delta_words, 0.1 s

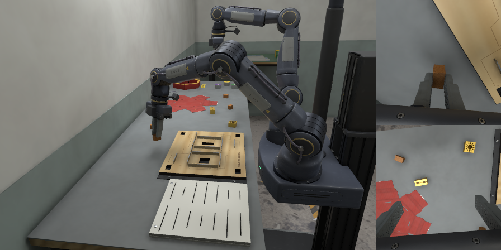R 145 236 1423, 0 100 0, -17 0 -99, 110. L -136 447 1039, -14 98 -12, 67 0 -75, 17. Base. Camera 512, -1 37 93, 100 3 0

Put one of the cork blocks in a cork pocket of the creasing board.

R right 0 tipaway 0 L right 13 near 40 ccw 10 close 17 B500500500
